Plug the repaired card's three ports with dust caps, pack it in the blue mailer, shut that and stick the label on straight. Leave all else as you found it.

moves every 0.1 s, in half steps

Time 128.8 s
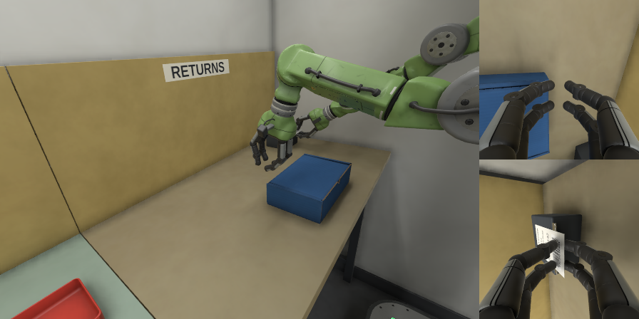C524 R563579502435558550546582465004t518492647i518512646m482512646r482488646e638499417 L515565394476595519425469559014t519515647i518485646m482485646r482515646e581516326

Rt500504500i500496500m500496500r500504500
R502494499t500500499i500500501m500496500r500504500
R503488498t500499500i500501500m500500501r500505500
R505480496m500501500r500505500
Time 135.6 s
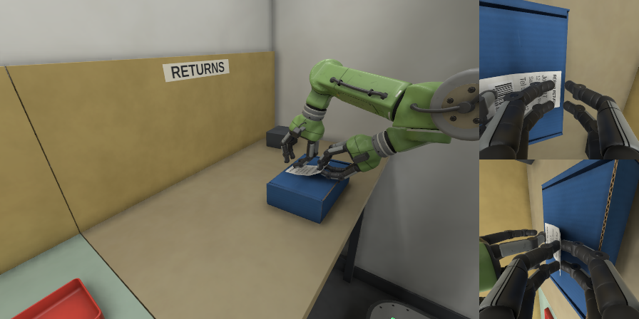C524 R557574399437557552547582467000t518497646i518508646m482507646r482495645e663508392 L539574413475595519426469560014t519515647i518485646m482485646r482515646e585517331

L505518496
L502516496
L500512497
L500510497
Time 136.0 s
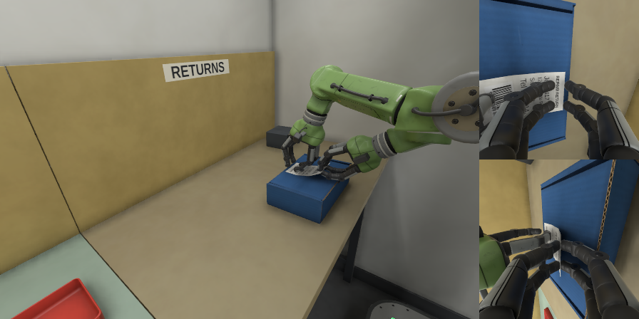C524 R557574399437557552547582467000t518497646i518508646m482507646r482495645e663508392 L539577413475595520426469560013t519515647i518486646m482486646r482515646e586518330

L500510497
hold
Li500497502m500497502
hold
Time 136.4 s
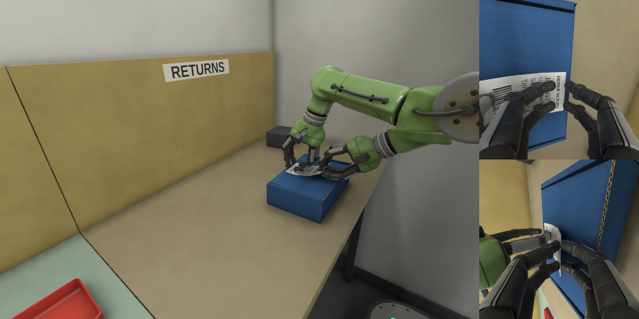C524 R557574399437557552547582467000t518497646i518508646m482507646r482495645e663508392 L539577413475595520426469560012t519515647i518487645m482487645r482515646e586518330

Rt500509496i500487494m500490496r500509496 Li500496502
Rt500503499i500495498m500496499r500504499 Li500496503m500496503
Rt500499500i500501500m500501500r500499500 Li500495503m500495503
Rt500499500r500499500
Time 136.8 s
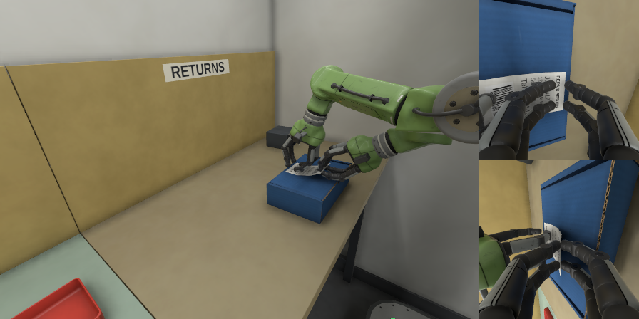C524 R557574399437557552547582467000t518495646i518509646m482508647r482494646e663508392 L539577413475595520426468560012t519515647i518487646m482487646r482515646e586518330

Rt500498500i500502500m500502500r500498500
Rt500498500i500502500m500502500r500498500 Li500494502m500494502
Rt500494500i500505500m500505500r500495500
Rt500492500i500508500m500506500r500493500
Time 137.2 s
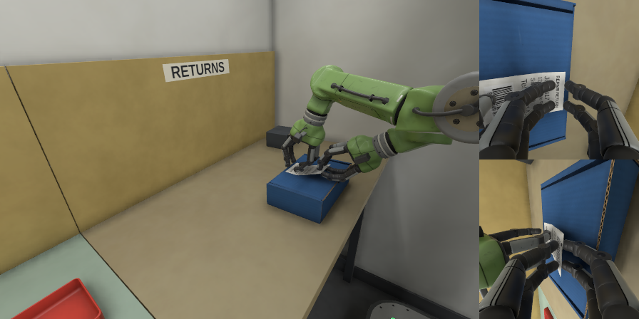C524 R557574399437557552547582467005t518491646i518512646m482511647r482491646e663508392 L539577413475595520426468560013t519515647i518486646m482486646r482515646e585518330

Rt500493500i500509500 Li500493502m500494503
Ri500507500r500496501 Lm500494503
Ri500505500m500501500 Lm500493503
hold
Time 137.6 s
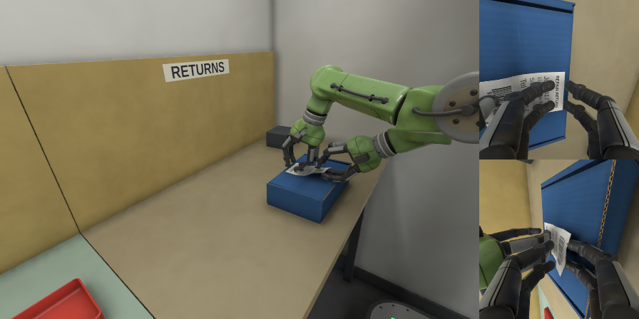C524 R557574399437557552547582467017t518486646i518519647m482515647r482485647e663508392 L539577413475595520426468560013t519515647i518486646m482486646r482515646e585518330

Rt500499500 Li500493503
R504500499
R506500498i500501500
R513502490
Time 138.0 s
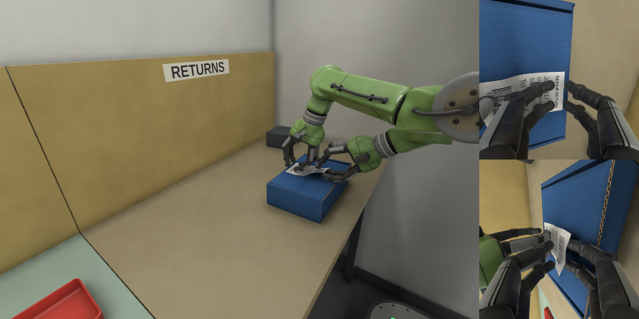C524 R558574398436557552547582467019t518485646i518520647m482515647r482485647e663508392 L539577413475595520426468560014t519515647i518485647m482485647r482515646e585518330

R522504483i500500499
R538502474i500500499 Lm500493502
R550500467t500497501i500504499m500503500r500497500 Li500494502m500494502
R556492478t500491500i500514500m500511500r500491500 L504514492
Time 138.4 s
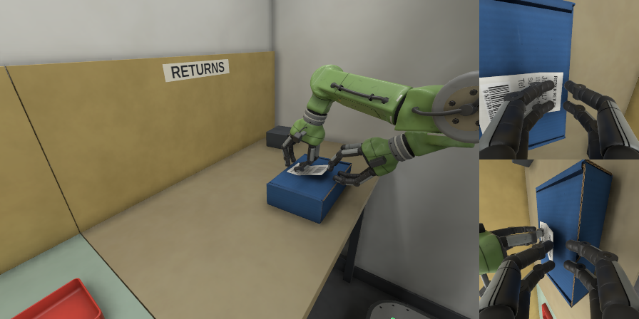C524 R565574393437557552547582467020t518484647i518519646m482516647r482484647e666508395 L539577413475595520426468560014t519515647i518485647m482485647r482515646e585518330

R556482498t500486500i500515500m500515500r500486500 L510514487
R562474526t500485500i500514500m500516500r500484500e560486540 L518512481e506502488
R566470548498502501500i500508501m500511500 L525510476
R567466559i500502501 L529510473i500491503m500491503
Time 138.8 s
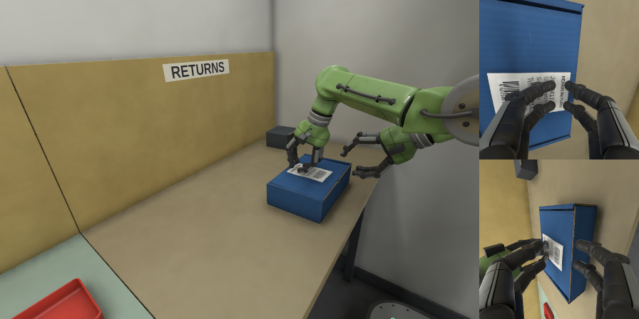C524 R578569400437558552547582466050t518468647i518534646m482532647r482469647e677504403 L543577410475595520426468560012t519515647i518487646m482487646r482515646e587518327

R567464559500500503500 L533510470
R567464559500500503500i500499500 L531510471i500490503m500490503
R565464559500502503500 L530512470
R553470550 L528512471
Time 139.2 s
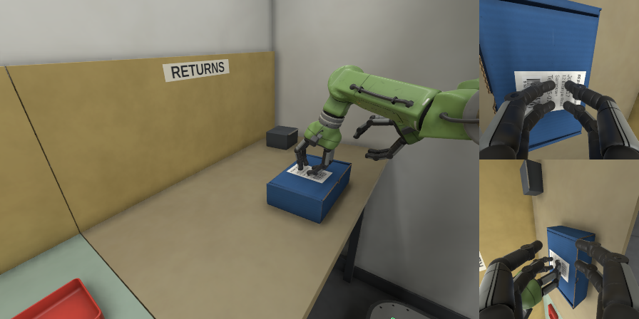C524 R592561412436558551545582464049t518467647i518533647m482533647r482467647e698503408 L548577406475595520426468560013t519515647i518486646m482486646r482515646e590519321

R539478535 L528510471i500490503m500490503
R520488520 L528510471
L529510473i500490503m500490503
L526512475i500490503
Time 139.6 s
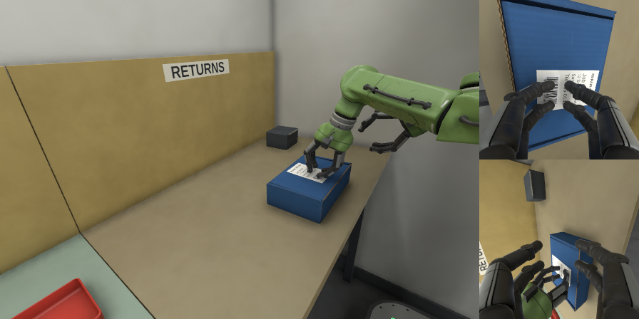C524 R596559416436557551545582465049t518467647i518533647m482533647r482467647e706501405 L554577401475595520426468560014t519515647i518485646m482485646r482515646e592519316

L522512476i500490503m500490503
L517510480
L512510486
hold
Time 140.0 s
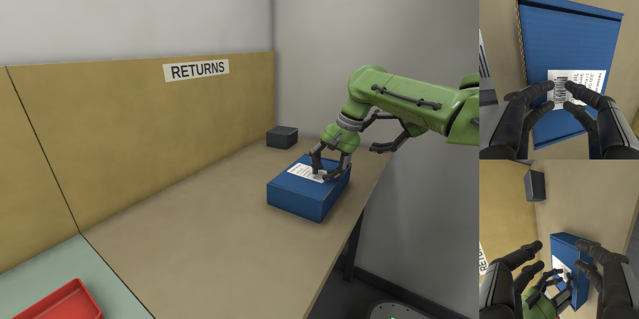C524 R596559416436557551545582465049t518467647i518533647m482533647r482467647e706501405 L557577399475595520426468560014t519515647i518485646m482485646r482515646e593519312

hold
Li500489503
hold
Lm500489503
hold
R500500500
hold
hold
R499500498
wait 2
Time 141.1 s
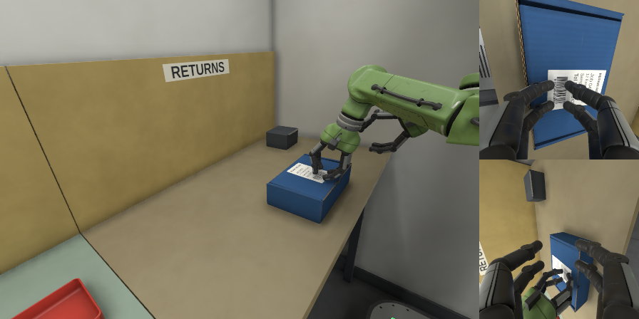C524 R596559416436557551545582465049t518467647i518533647m482533647r482467647e706501405 L557577399475595520426468560014t519515647i518485647m482485646r482515646e593519312

L502498493
L501482492t500503500i500486503m500486503r500503500
L489464486t500508500i500482501m500482502r500509500
L475450477t500514500i500489498m500488499r500514500
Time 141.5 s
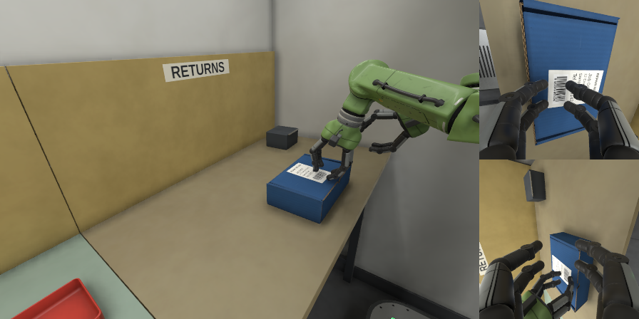C524 R596559416436557551545582465049t518467647i518533647m482533647r482467647e706501405 L556574398475595519426469560029t519518647i518473649m482473649r482517646e593518312

L455448461t500515500m500493497r500516500
L441454445i500498498m500498497
L433456438i500500499
L432458436
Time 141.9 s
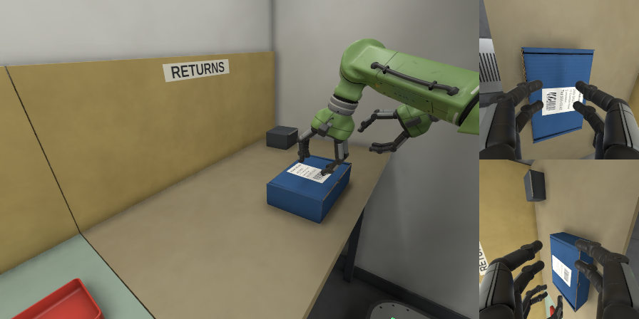C524 R596559416436557551545582465049t518467647i518533647m482533647r482467647e706501405 L545563388476595520426469560050t519533647i518467647m482467646r482532646e596516308

L432458436
L431458439m500501500
L444466449
L459476463
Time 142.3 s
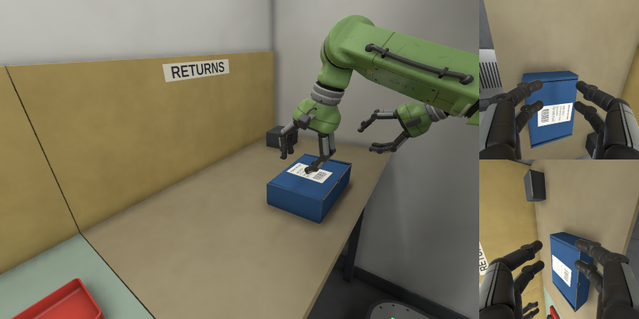C524 R596559416436557551545582465049t518467647i518533647m482533647r482467647e706501405 L532555375476595520426469560050t519533647i518467647m482467646r482533646e598514308

L477486480
hold
hold
hold
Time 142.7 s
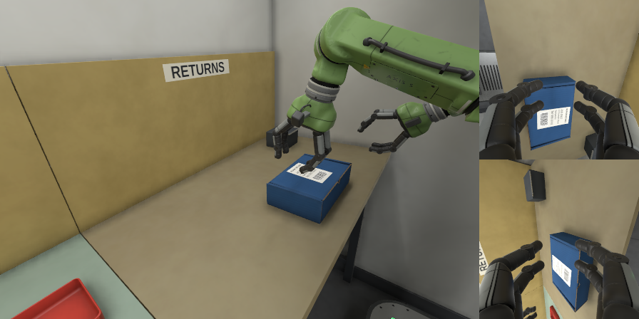C524 R596559416436557551545582465049t518467647i518533647m482533647r482467647e706501405 L529553373476595520426469560050t519533647i518467647m482467646r482533646e598513308

hold
hold
L499502498
hold
hold
